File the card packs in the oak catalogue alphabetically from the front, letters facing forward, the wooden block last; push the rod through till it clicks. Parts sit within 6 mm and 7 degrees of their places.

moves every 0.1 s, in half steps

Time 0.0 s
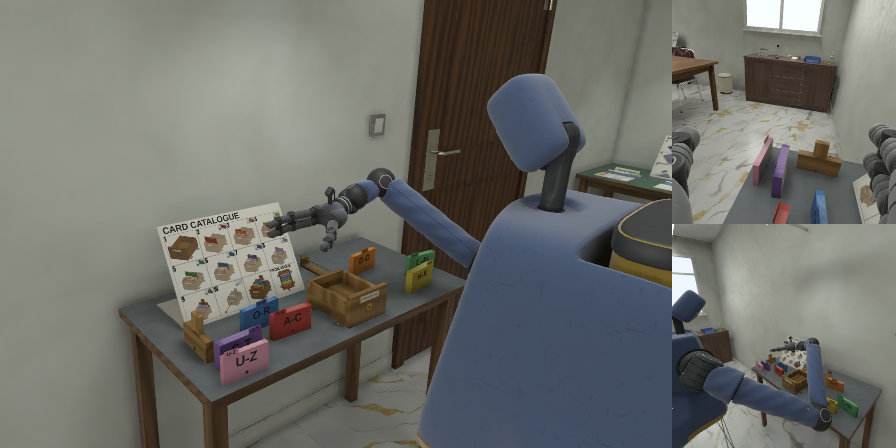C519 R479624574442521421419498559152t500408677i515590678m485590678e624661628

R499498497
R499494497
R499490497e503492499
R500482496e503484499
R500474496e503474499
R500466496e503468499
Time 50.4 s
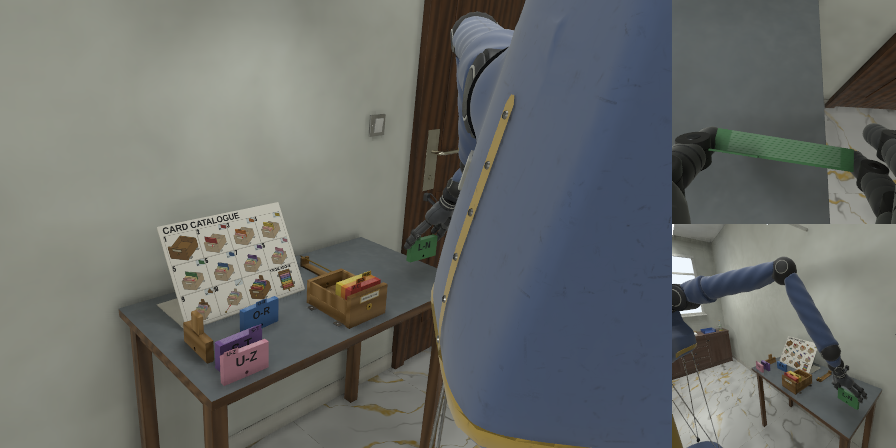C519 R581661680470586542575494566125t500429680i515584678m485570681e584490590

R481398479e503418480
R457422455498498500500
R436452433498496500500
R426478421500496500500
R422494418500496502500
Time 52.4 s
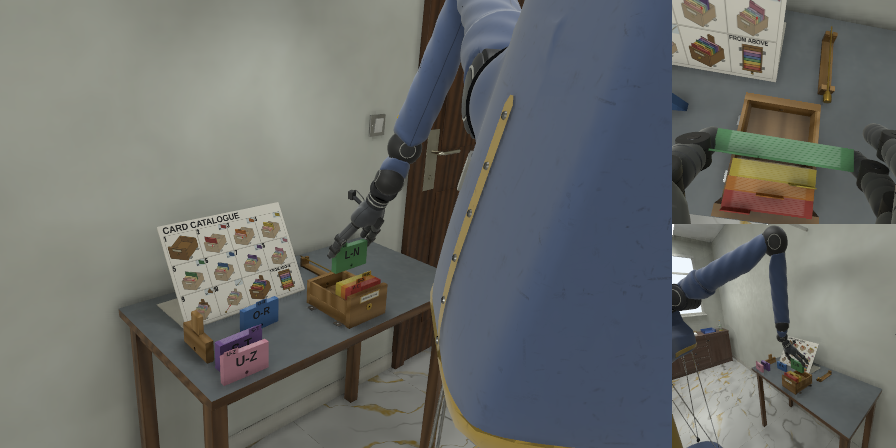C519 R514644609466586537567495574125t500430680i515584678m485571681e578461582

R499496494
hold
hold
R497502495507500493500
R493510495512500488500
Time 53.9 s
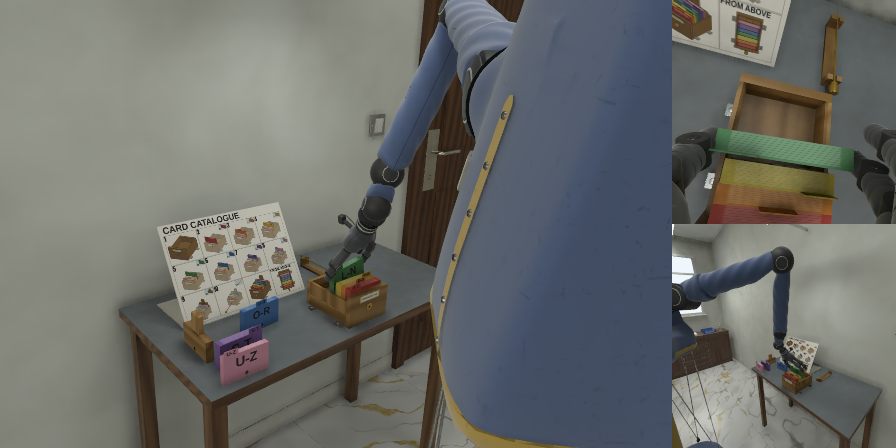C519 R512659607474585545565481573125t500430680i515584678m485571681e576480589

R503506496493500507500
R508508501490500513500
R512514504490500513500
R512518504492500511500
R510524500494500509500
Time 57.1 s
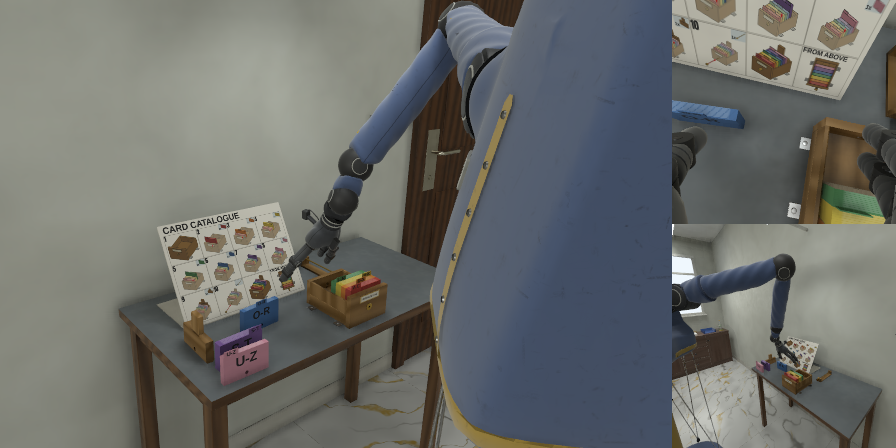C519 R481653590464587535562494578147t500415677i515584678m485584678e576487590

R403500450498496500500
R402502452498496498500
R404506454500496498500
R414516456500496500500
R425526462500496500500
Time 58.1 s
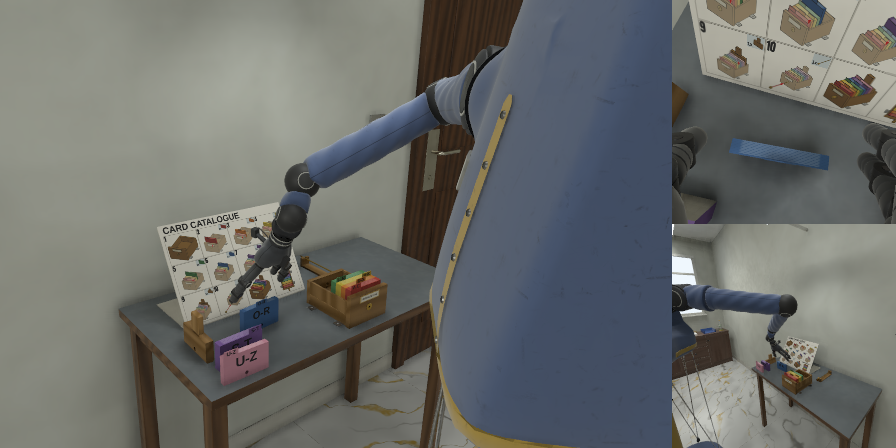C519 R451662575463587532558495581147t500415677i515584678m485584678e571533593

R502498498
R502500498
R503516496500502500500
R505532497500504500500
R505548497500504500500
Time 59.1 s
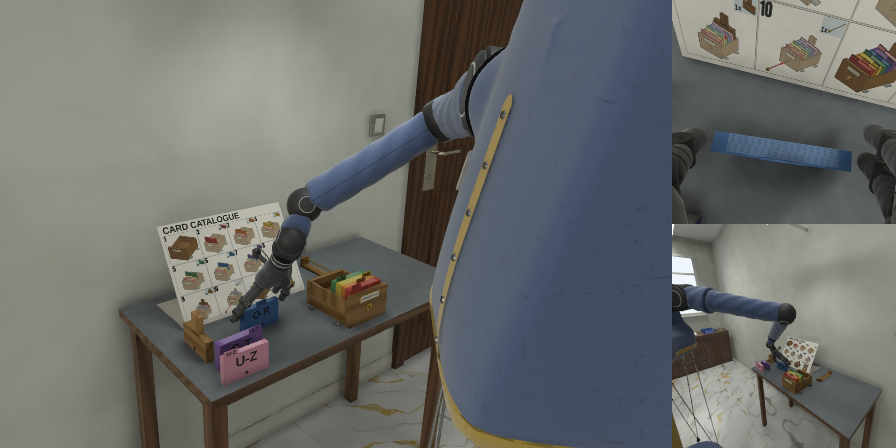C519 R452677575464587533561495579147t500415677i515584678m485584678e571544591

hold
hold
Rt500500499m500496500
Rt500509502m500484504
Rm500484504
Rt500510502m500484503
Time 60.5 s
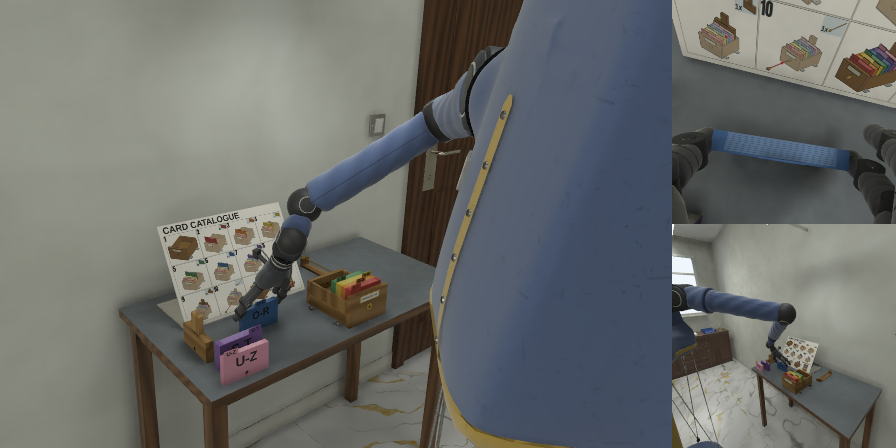C519 R452677575464587533561495579126t500427679i515584678m485567682e571544591

R502494498
R502476498
R500454498
R500426498
R502408498
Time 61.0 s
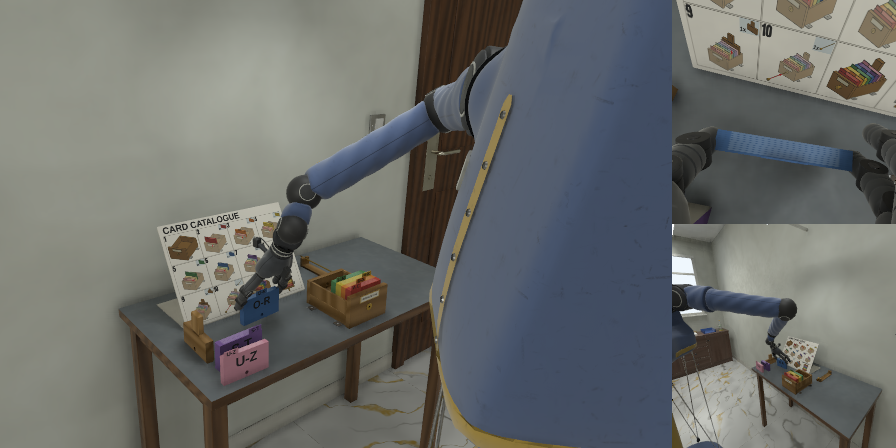C519 R452667575463587533561495579125t500429680i515584678m485570681e571538592

R504394499
R510392502
R534408518500502498500
R557432534
R578460545500504500500
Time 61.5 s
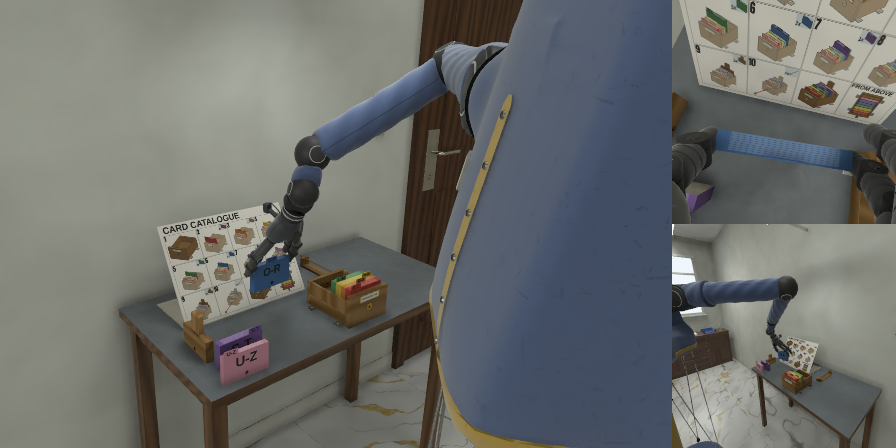C519 R461645581464587534562495579125t500429680i515584678m485570681e575511593

R589482551
R593492553500504500500e515384482
R593494553e515402480
R593494553500502500500
R595494554500504500500
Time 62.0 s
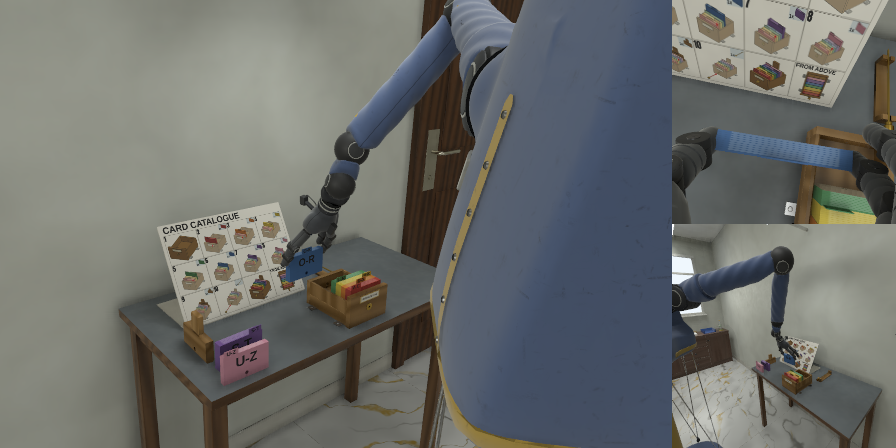C519 R484644596465587535564495577125t500429680i515584678m485570681e578481589

R595492554
R593492552500502500500
R585494548500502500500
R578496543500504500500
R561496534
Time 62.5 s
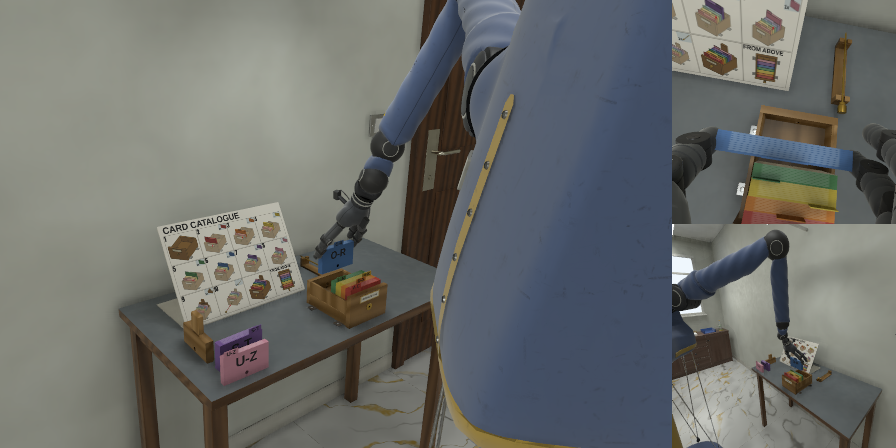C519 R505644608466587536566495575125t500429680i515584678m485570681e580466584

R545494523
R523496510
hold
R502496498
hold
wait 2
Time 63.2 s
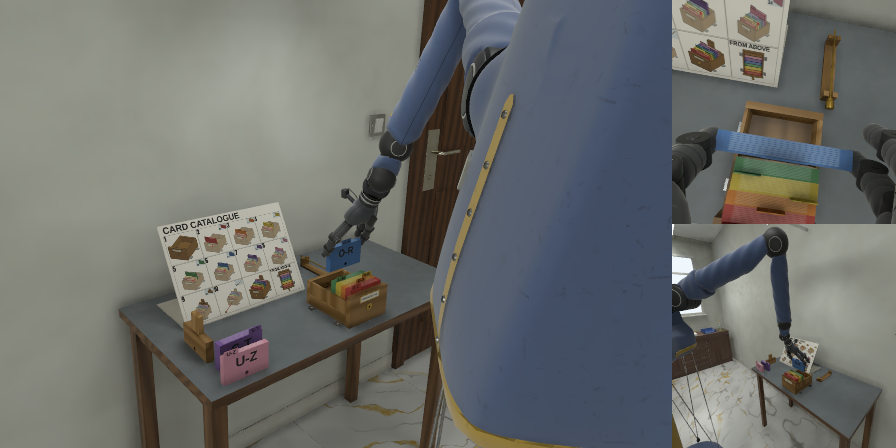C519 R510644612466587536567495574125t500429680i515584678m485570681e581463583

R499502496505500495500
R495508493510500487500
R495514493510500487500
R495518495508500491500
R499522496505500495500
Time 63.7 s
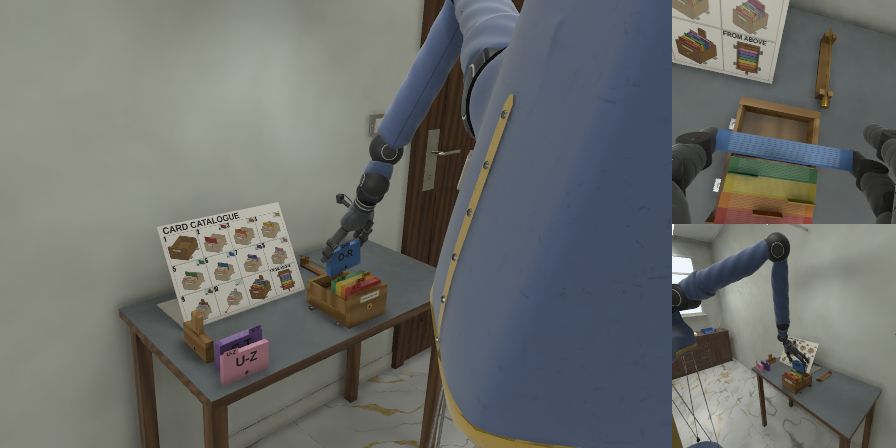C519 R510647612473587541566486574125t500429680i515584678m485570681e578468585

R501526494503500496500
R505530495503502496500
R503532494503502496500
R501530494502500498500
R499524496
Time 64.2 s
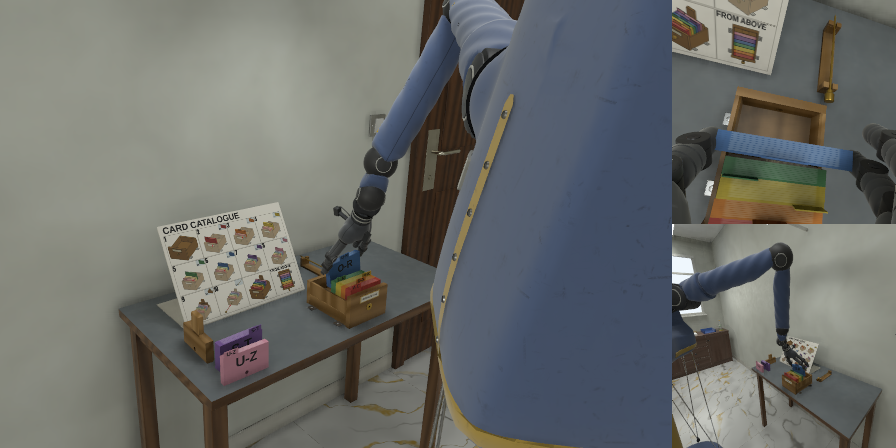C519 R510656611476587543565482573125t500429680i515584678m485570681e577478588

R497516493
R497506493500500502500
R503506496495500507500
R508508501490500513500
R511514506490500513500
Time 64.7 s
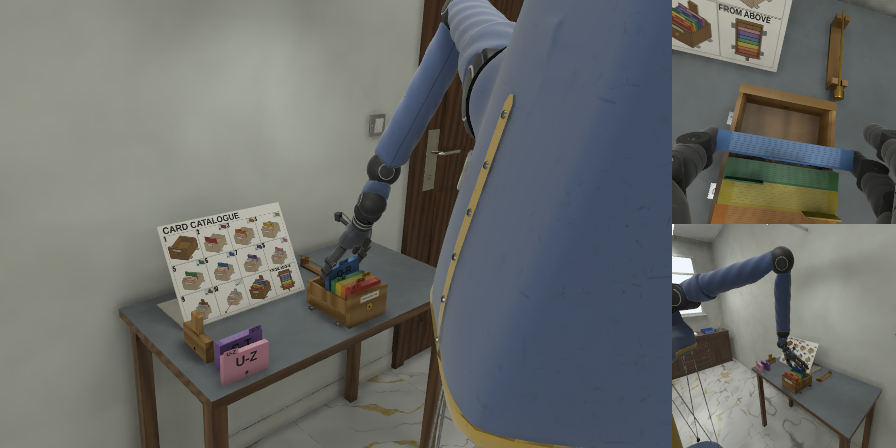C519 R509660610472587540566488574125t500430680i515584678m485571681e577480589

R512518504490500511500
R512524500493500507500
R511524498497500506500
R509522491
R507512493
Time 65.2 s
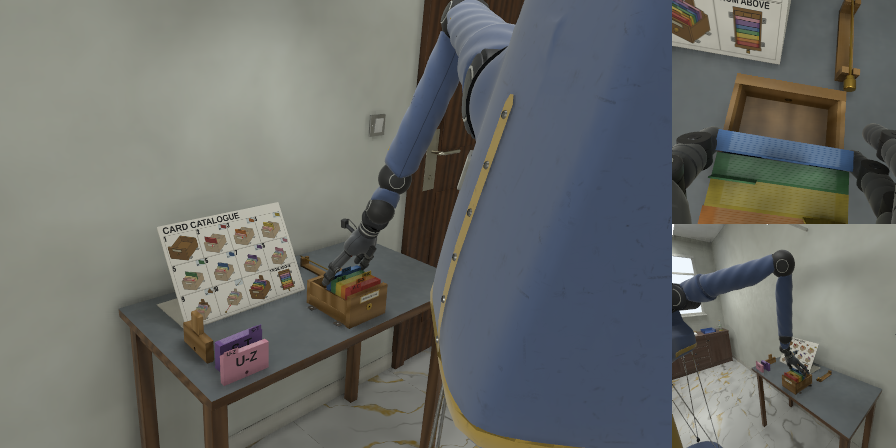C519 R511667611467587535567496574125t500430680i515584678m485570681e578485590

R505506495
R503504496
R503502496
hold
hold
R503498496t500510501m500485502
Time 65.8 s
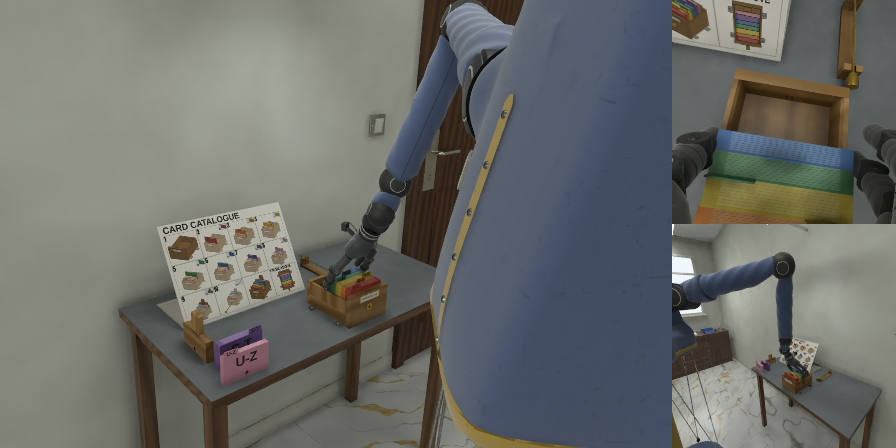C519 R512668611466587535567495574125t500430680i515584678m485570681e578486590

Rt500503501m500495501
Rt500499500i500501500m500501500
Rt500498500i500503500m500502500
Rt500497500i500504500m500503500
Rt500496500i500503500m500503501
Rt500496500i500499500
R500492498t500492499i500496501m500504499
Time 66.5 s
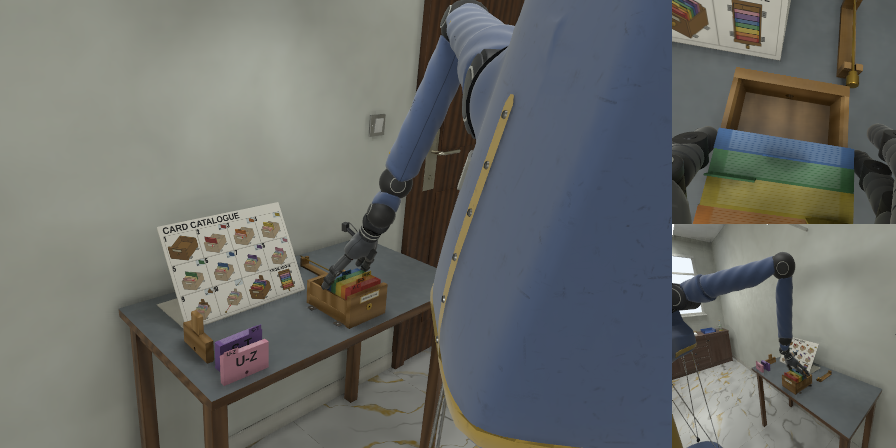C519 R512669610467587535567496574135t500424680i515588678m485576682e578486590

R500472498t500492497m500505497
R499450496t500493497i500498500m500506497
R489428482m500505498
R473420465500498500500
R452440444t500499499m500502499
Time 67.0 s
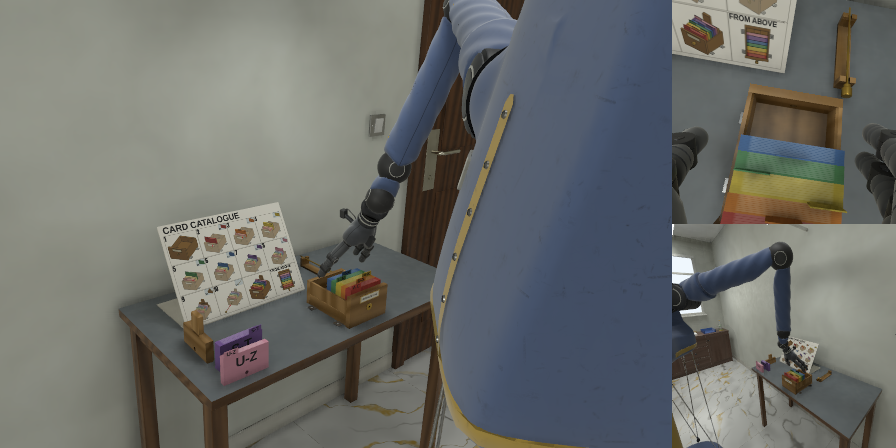C519 R510658608466587535567496574145t500416677i515584678m485582679e578474587

R435472425498498500500
R425494415498498500500t500499500
R423500415500498498500e503566519
R423502413500498498500
R425500413500498500500
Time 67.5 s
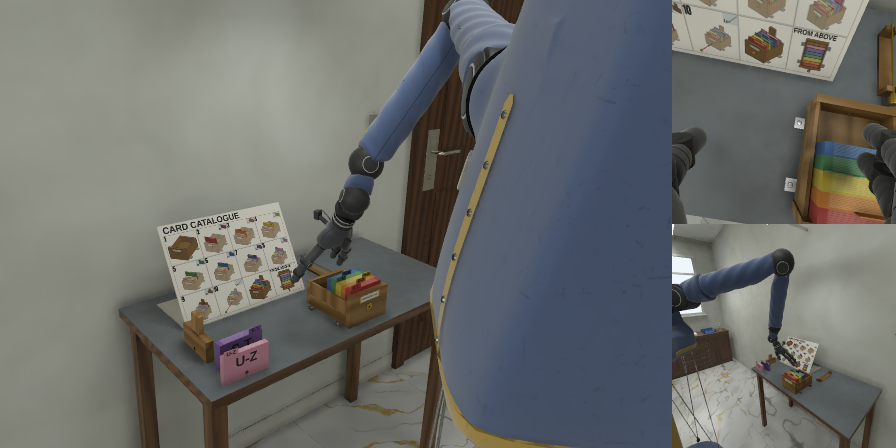C519 R492652588466588534565495576147t500415677i515584678m485584678e578485590

R425500413500498500500
R425500411500498500500
R425502411500498500500
R425502413500498500500
R427502415500498498500
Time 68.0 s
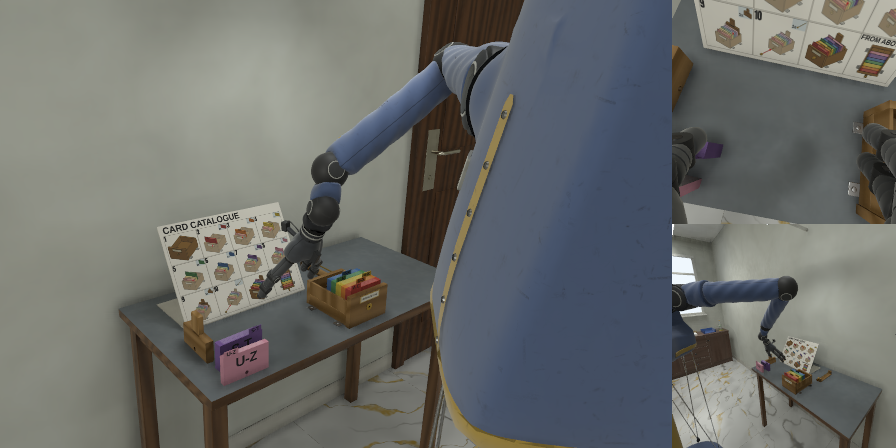C519 R471653563465588533563496577147t500415677i515584678m485584678e574515593

R428500417500498498500
R430500420500498500500
R432502420
R434510420
R435520425502498498500e421624461
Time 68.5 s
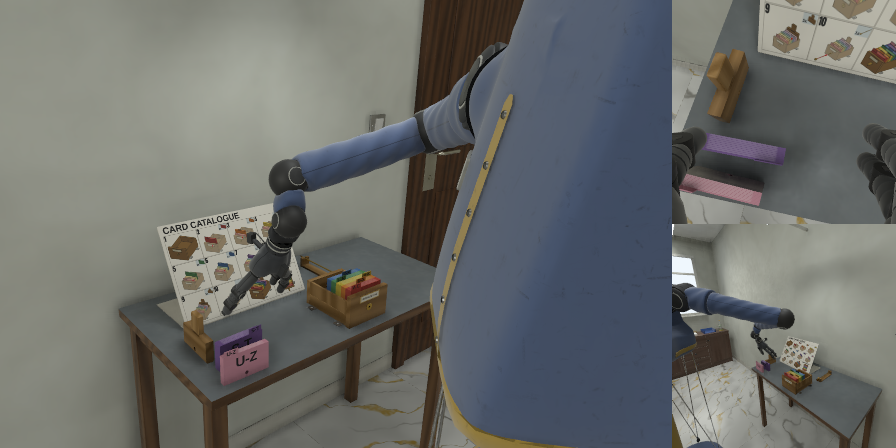C519 R452654542465588532562496579147t500415677i515584678m485584678e561555588

R451532441e434582469
R473536465e460536483
R492528485e486506498
R501510494
hold
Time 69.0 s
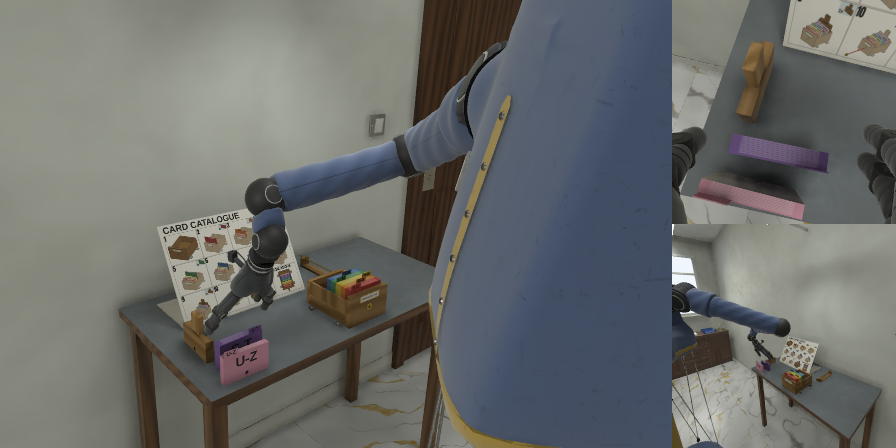C519 R445662534465588532561495579147t500415677i515584678m485584678e550567583

hold
R501500496
R501516496500504500500
R503532494500508500500
R503546494500508500500
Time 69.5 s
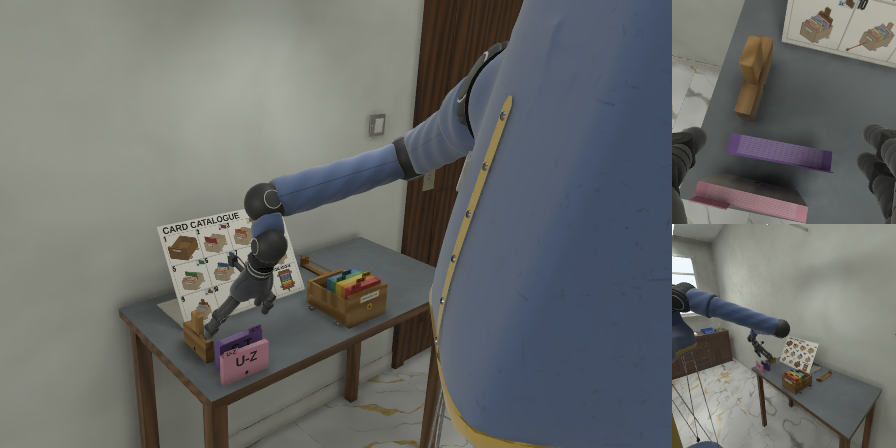C519 R445666533466588533563495577147t500415677i515584678m485584678e550569582

R505552497500506500500
R505546497
R503534496
R503516496
R503502496
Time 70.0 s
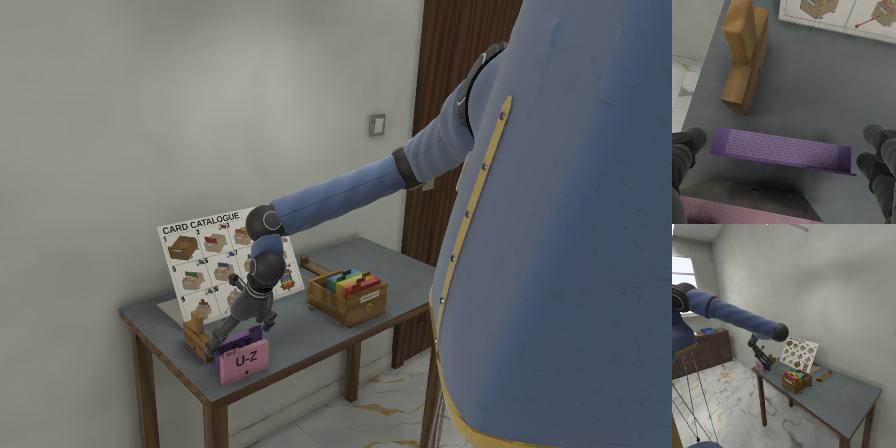C519 R445677533468588534565495576147t500415677i515584678m485584678e551574580

hold
hold
Rt500503500m500491502
Rt500509503m500484504
Rt500509502m500484503
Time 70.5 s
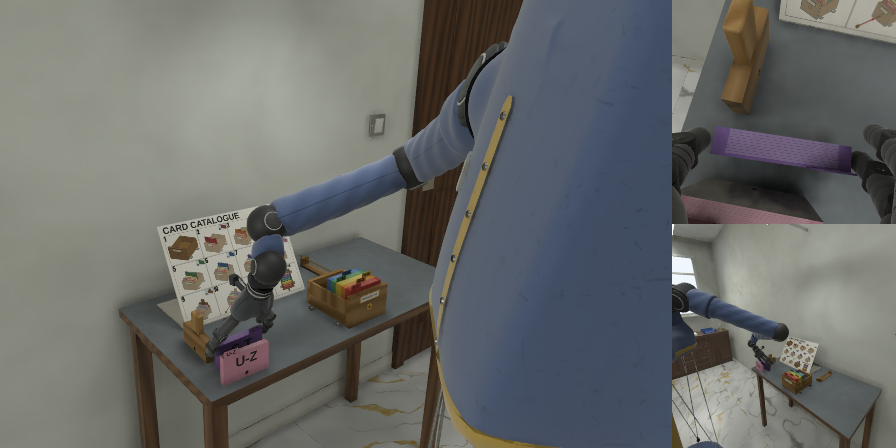C519 R445677533467588534565495576136t500420678i515584678m485573681e551574581

Rt500508502m500484503
Rt500505501m500484502
Rt500505500m500484501
Rm500484501
Rt500508501
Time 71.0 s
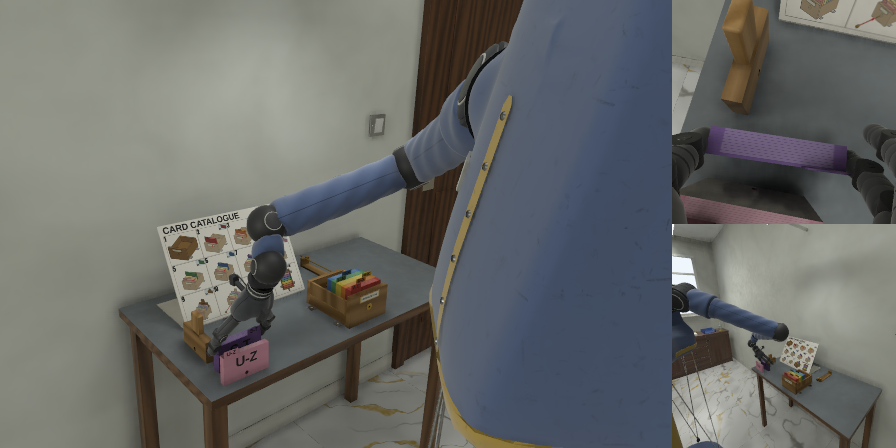C519 R445677533467588534565495576130t500422678i515584678m485565682e551574580

Rt500513502m500485501
Rt500517503
Rt500520504
hold
R502494498
R502476498
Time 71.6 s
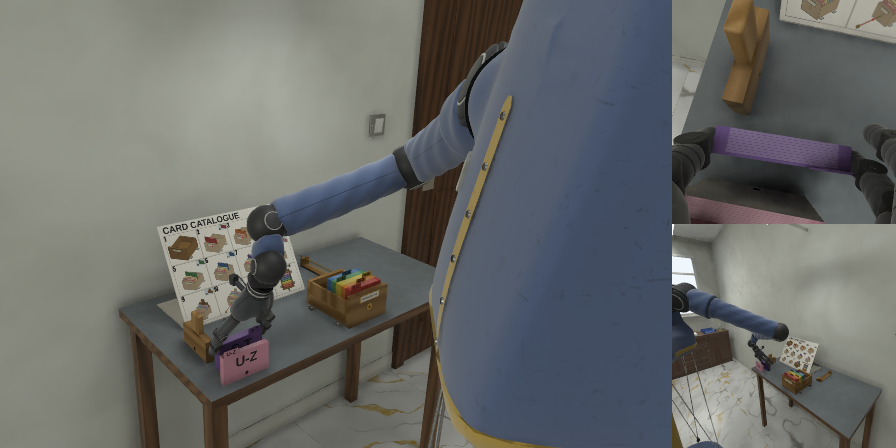C519 R445677533467588534565495576126t500428680i515584678m485569681e551574581

R500454498
R499426496
R501414496
R503422496
R504440499500502498500
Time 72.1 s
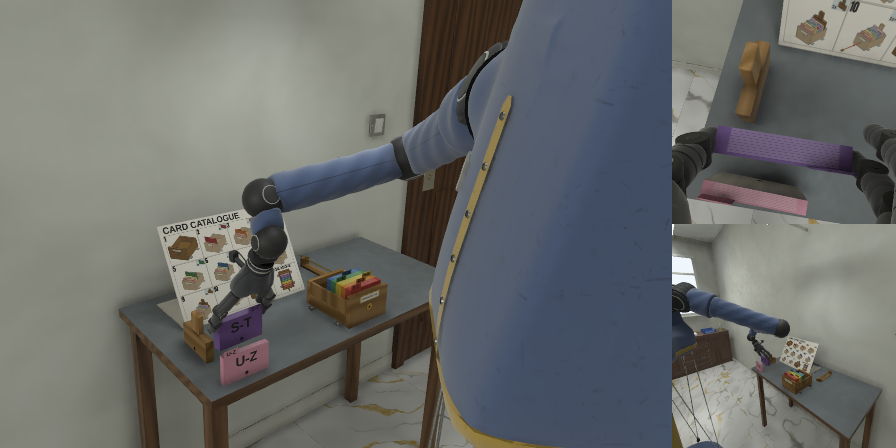C519 R445660533466588533565496576126t500429680i515584678m485570681e548568583

R504452501e488470510
R502454500e483450516
R507452507e488428522
R526448528e523410530
R546448552e567398535
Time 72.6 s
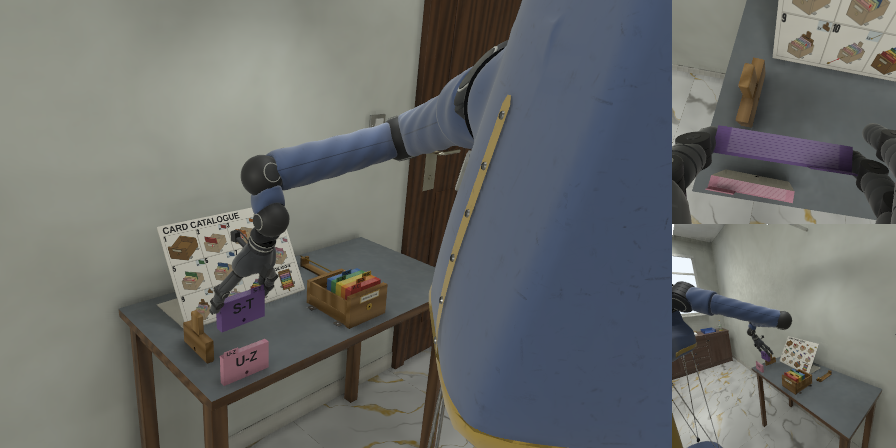C519 R447648537467588534565495575126t500429680i515584678m485570681e546554587

R564464571
R568482578
R568492582
R566494582498502500500
R566494582
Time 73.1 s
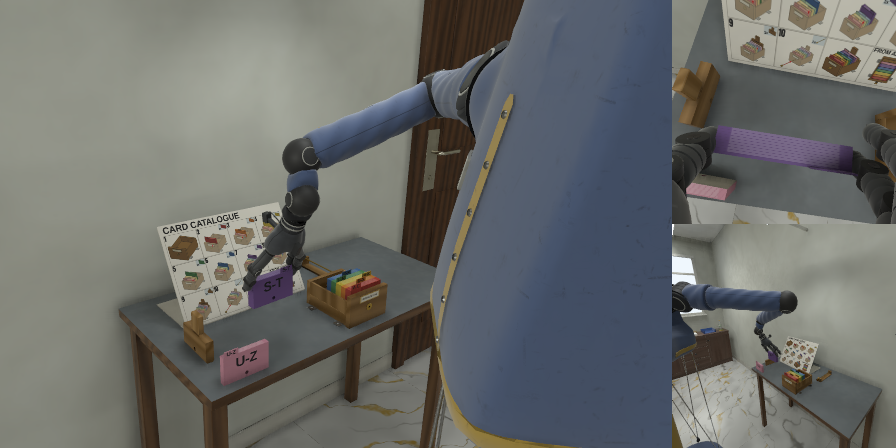C519 R464644558468588534566495575126t500429680i515584678m485570681e570525593

R566494582
R568494582
R569492584500500502500
R570492582
R570494582e542416480
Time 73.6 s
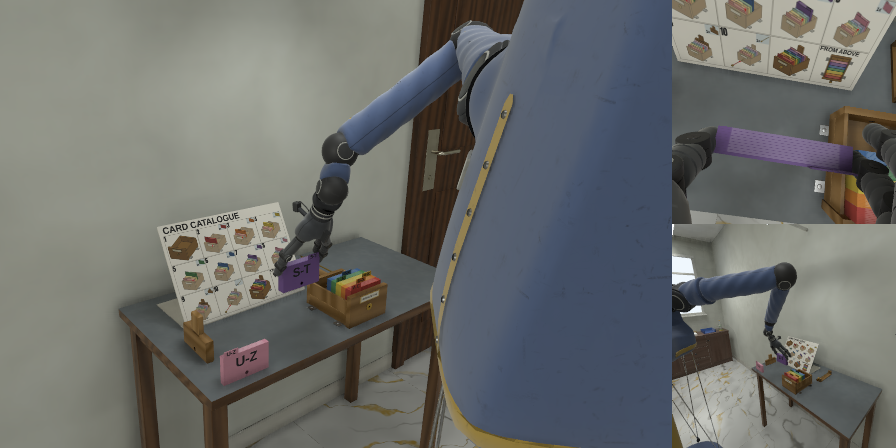C519 R479644578468588534567495574126t500429680i515584678m485570681e585496591

R568494582500500500500
R568494582
R570494582
R568494580
R563492575
